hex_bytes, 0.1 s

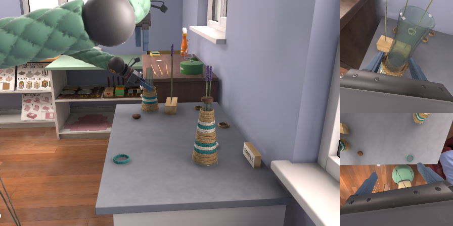R -105 161 1230, 0 100 0, 31 0 -95, 110. L -106 438 1677, 82 57 7, 9 0 -100, 68. Base. Camera 574, 0 33 94, 100 0 0

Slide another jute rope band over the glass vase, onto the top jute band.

8008008008008008000008008008008008008003A2800800800
